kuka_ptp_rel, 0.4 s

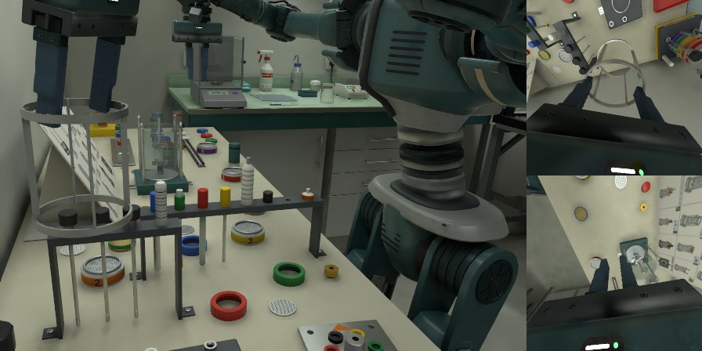R joints 86 85 -69 112 -84 106 -62, 361 -418 329, -1 0 -100, 100 0 -1, 20. L joints 100 31 -85 67 -88 91 5, 604 194 364, 17 -10 -98, 52 85 1, 74. Torso joints 496. Base. Camera 580 672 449, -33 -89 -32, -94 33 5

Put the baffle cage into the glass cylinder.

L: GRIP(79.6)
SET_base({forward 0.0, left -13.2, turn_left 0.00})
